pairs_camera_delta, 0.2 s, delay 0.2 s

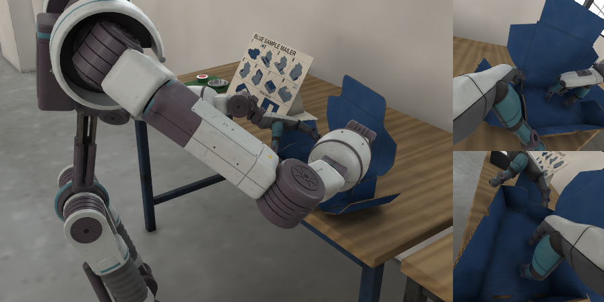R 341 107 1756, 3 88 47, -4 -47 88, 36, tips 21 19 152, 21 97 154, 8 54 93. L 237 2 1852, 36 88 -31, -90 23 -37, 119, tips 22 34 140, 32 -146 142, 6 -148 142. Base. Camera 1741, -2 -88 -47

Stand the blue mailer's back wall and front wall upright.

R: position x=+0 y=+18 z=+9 rotation rx=-0.7 ry=-0.3 rz=+0.2 grip=+3 thumb thumb_x=+1 thumb_y=+0 thumb_z=+1 index index_x=+0 index_y=+7 index_z=+1 middle middle_x=+0 middle_y=+0 middle_z=+0 | L: position x=+3 y=+8 z=+5 rotation rx=-0.2 ry=-0.7 rz=+0.3 thumb thumb_x=+0 thumb_y=+1 thumb_z=+0 index index_x=-7 index_y=-2 index_z=-1 middle middle_x=+1 middle_y=+0 middle_z=+1 | base forward=+0 left=+0 turn_left=+0.0
